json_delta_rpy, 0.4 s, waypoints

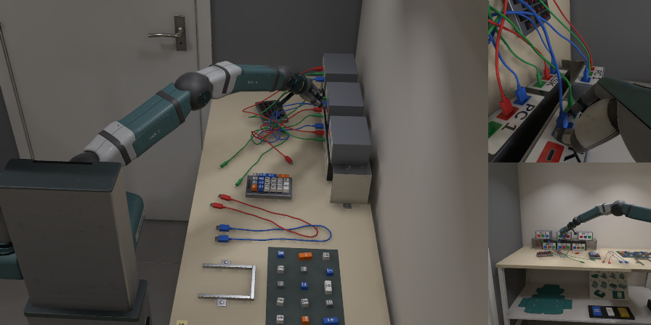R 675 -585 148, 2 -74 -68, 100 4 -1, 5, tips 17 34 124, 16 62 126, 6 45 63. Base. Camera -1041 -426 1184, 80 5 -60, 6 -100 0

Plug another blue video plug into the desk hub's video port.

{"arm": {"position": {"x": -2.6, "y": -7.4, "z": -3.1}, "rotation": {"roll": -0.1, "pitch": 0.0, "yaw": -0.3}, "grip": 0.00, "thumb": {"thumb_x": 1.3, "thumb_y": 18.2, "thumb_z": -7.0}, "index": {"index_x": 3.7, "index_y": -21.4, "index_z": -8.3}, "middle": {"middle_x": -0.1, "middle_y": 0.5, "middle_z": -0.5}}}
